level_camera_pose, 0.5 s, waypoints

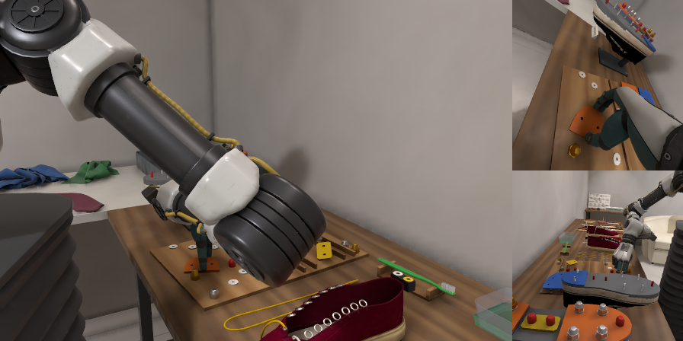R -114 392 835, 0 100 0, -6 0 100, 49, tips 15 14 125, 24 77 125, 6 78 126, -10 42 58, -22 41 53. Base. Camera 418, 0 24 97, 100 1 0
R472598459500600500494500600049t500500500i500500500m500500500r500500500l500500500 B500500500

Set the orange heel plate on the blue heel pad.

R472589461502600501498499600032t502519497i499492499m500489497r500500499l500500498
